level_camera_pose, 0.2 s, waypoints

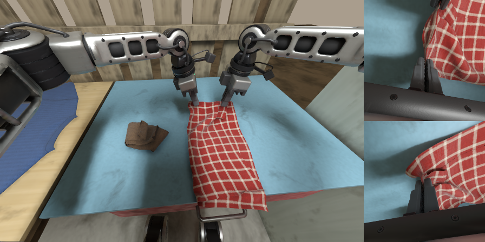R 159 290 380, -12 99 3, -1 3 -100, 3. L 53 288 382, 34 94 2, -1 3 -100, 3. Base. Head 3 46. Camera 505, 0 72 70, 100 0 0
R540573345488599503499503400003 L513572345534594502499503400003 B500500500 E500500

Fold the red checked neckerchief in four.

R540572345488599504499503400005 L513572345534594503499503400000
